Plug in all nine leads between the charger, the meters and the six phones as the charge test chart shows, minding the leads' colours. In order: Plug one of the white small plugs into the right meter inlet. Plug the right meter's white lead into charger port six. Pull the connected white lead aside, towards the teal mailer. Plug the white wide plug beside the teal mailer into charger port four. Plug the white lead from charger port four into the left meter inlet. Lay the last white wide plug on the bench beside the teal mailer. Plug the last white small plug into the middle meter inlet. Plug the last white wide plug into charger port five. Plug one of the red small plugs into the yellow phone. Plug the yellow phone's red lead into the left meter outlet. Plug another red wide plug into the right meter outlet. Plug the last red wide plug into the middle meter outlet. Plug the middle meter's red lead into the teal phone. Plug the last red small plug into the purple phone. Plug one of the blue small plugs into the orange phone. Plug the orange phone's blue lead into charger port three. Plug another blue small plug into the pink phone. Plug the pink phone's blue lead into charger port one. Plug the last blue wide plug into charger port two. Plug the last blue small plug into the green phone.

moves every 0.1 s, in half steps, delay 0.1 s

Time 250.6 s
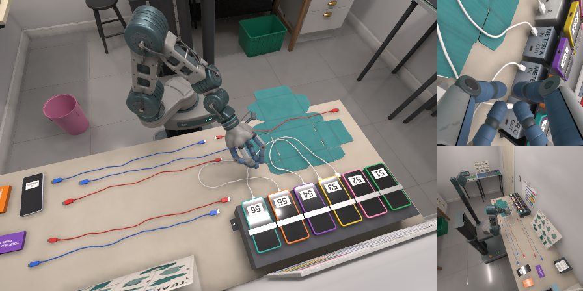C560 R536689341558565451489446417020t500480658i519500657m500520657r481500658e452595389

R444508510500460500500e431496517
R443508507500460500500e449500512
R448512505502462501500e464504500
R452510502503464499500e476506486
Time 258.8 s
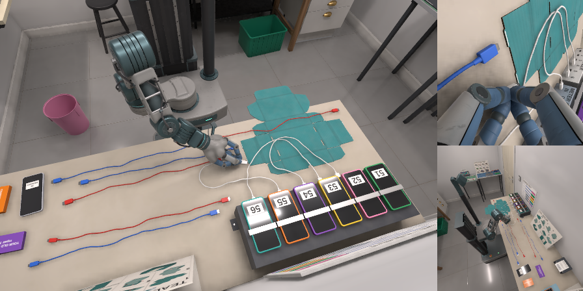C560 R524706351576564491537446424002t500490658i511500658m500511658r491500658e447604377

Rr493500500
R500502500t500504500i495500500m500496500r504500500
Rt500505500i495500500m500496500r504500500
Rt500505500i494500500r505500500
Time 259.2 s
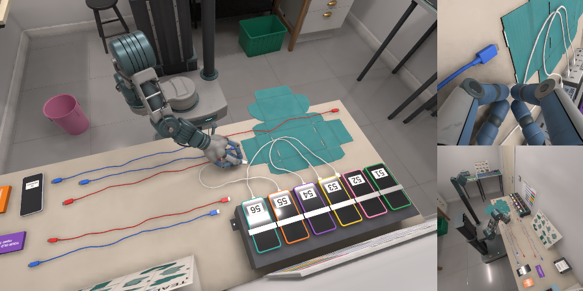C560 R524706351576564491537446425006t500488658i512500658m500513658r488500658e447604377

Rt500505500i494500499m500495500r505500500
Rt500506500i494500499m500494500r506500500
Rt500506499m500494499r506500499
Rt500508496i488500494m500490495r510500495
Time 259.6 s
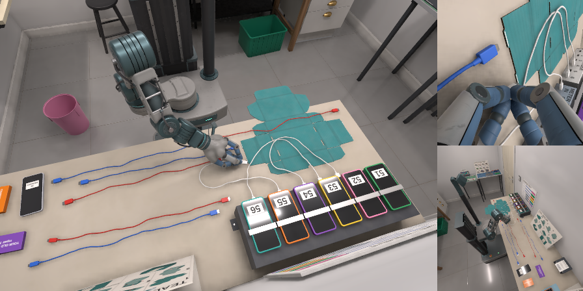C560 R524706351576564491537446425003t500490659i511500660m500512660r490500659e447604377

Rt500516491i476500486m500478487r522500487
Rt500517490i473500484m500475485r525500485
Rm500476485r524500485
hold
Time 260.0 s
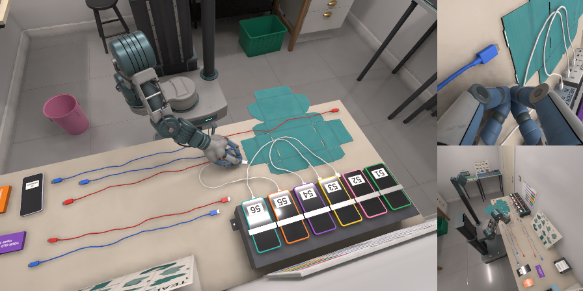C560 R524706351576564491537446425000t500491659i510500659m500510659r491500659e447604377

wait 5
Rt500514491i478500486m500479487r521500487
Rt500504495i490500492m500491493r508500493
Rt500492498i505500497m500505498r494500498
Rt500489499i511500498m500510499r488500499
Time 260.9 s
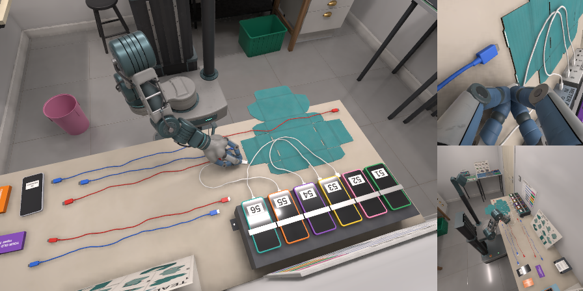C560 R524706351576564491537446425002t500490657i510500659m500511658r491500658e447604377

Rt500490501
hold
hold
hold
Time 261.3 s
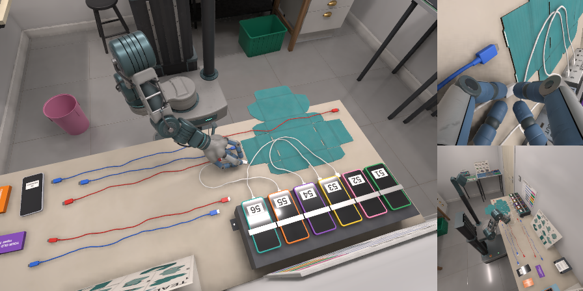C560 R524706351576564491537446425020t500481657i521500657m500520658r481500657e447604377

Rt500498501r498500501
R500500500t500497501
R500494500t500499501i499500501m500499500r499500501
R498486499
R494474495i499500500
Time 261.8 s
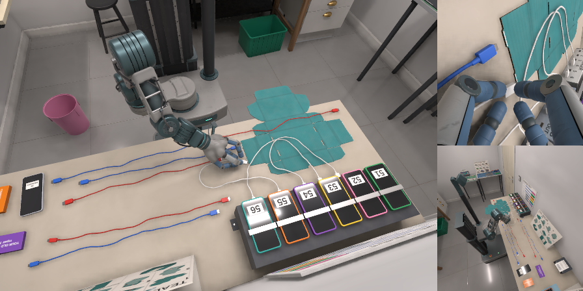C560 R524705351576564491537446425021t500480658i520500658m500520658r480500658e446603378

R488464487r501500500
R486458479
R484458474
R486468479t500501499
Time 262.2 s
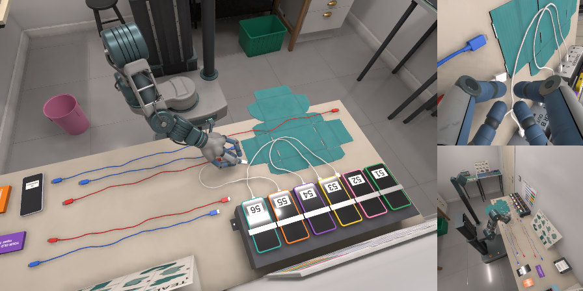C560 R521697347576564491537446425020t500480658i520500657m500519658r480500658e441600382

R492484489
hold
hold
hold
R508518515500502500500t500501500i499500500m500499500r501500500
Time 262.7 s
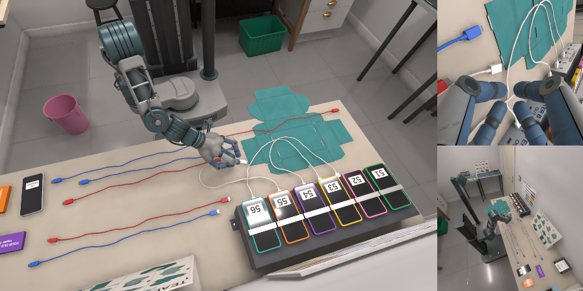C560 R520695346576564491537446425019t500481657i520500657m500519658r481500658e440600383

R517536529500504500500t500505498i491500496m500490496r510500496
R520544528t500502500i497500500m500497500r503500500
R515542519t500507497i488500495m500488494r513500494
R511534510500502500500t500499502i502500502m500502502r498500502
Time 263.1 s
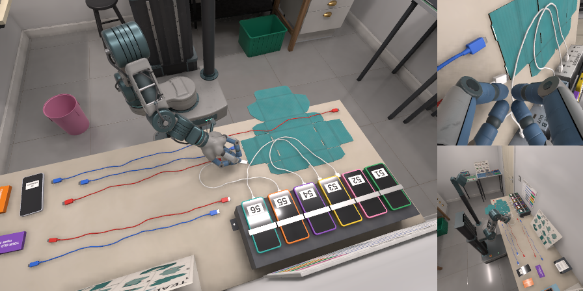C560 R523702350576564490536446424011t500484656i515500656m500514656r486500656e445602380

R506522505t500505498i493500496m500492496r508500496e513514493
R502512501t500497502i504500503m500504503r495500503
Rm500504502r496500502
R500502500r495500502
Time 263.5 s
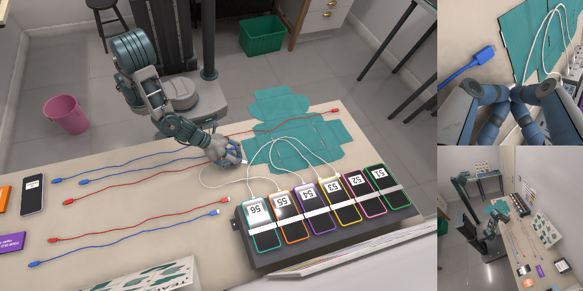C560 R524706351576564489535446424008t500486656i513500656m500513656r487500656e447604379

hold
Rt500505500i495500500m500495500r505500500
Rm500495500r505500500
Rt500505500i494500500m500495500r505500500
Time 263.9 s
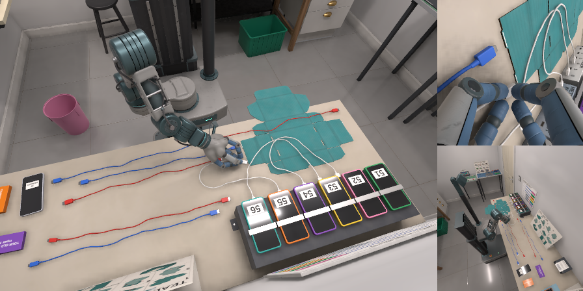C560 R524706351576564489535446424009t500486658i514500658m500514658r486500658e447604378

Rt500505500i494500500m500495500r505500500
Rt500506500i494500500m500494500r506500500
Rt500506499i494500499m500493499r507500499
Rt500506497i491500496m500492496r508500496
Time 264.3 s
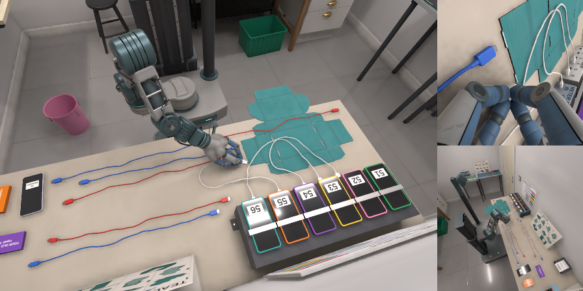C560 R524706351576564489535446424004t500489659i511500660m500512659r489500659e447604379

Rt500511494i482500490m500483491r516500491
Rt500522487i467500478m500468479r530500479
Rt500530479i456500463m500457464r542500465
Rt500531477i455500461m500456462r543500463
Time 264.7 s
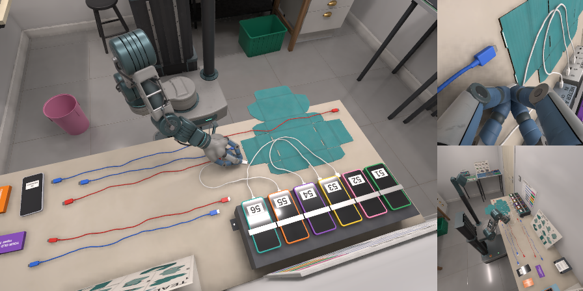C560 R524706351576564489535446424000t500491658i509500659m500510659r491500658e447604379

hold
Rm500457463
hold
hold
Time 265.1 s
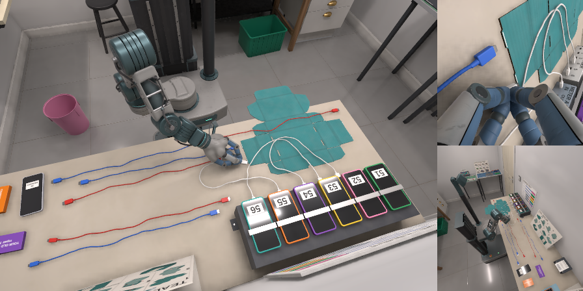C560 R524706351576564489535446424000t500491658i509500659m500509658r491500658e447604379

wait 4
R500498500
R500492500
R500486500
R496480498
R492472494
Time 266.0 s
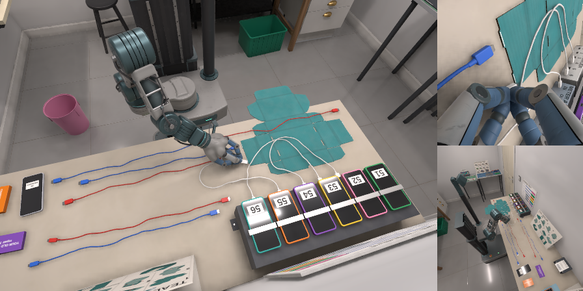C560 R524704351576564489535446424000t500491658i509500659m500509658r491500658e445602380

R487468491
R485468490
R490478493
hold
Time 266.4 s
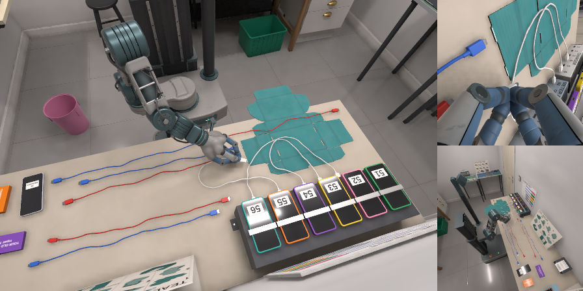C560 R521698350576564489535446424000t500491658i509500659m500509658r491500658e441600384

hold
hold
R521488506500504500500
R546476515500508500500
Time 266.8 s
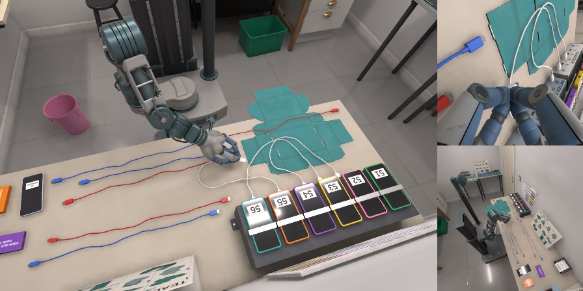C560 R521697349576564489535446423000t500491658i509500659m500509658r491500658e441599385

R572466521499514502500
R587466524499520502500
R597470525500524500500t500530478
R603480523500528500500i456500462
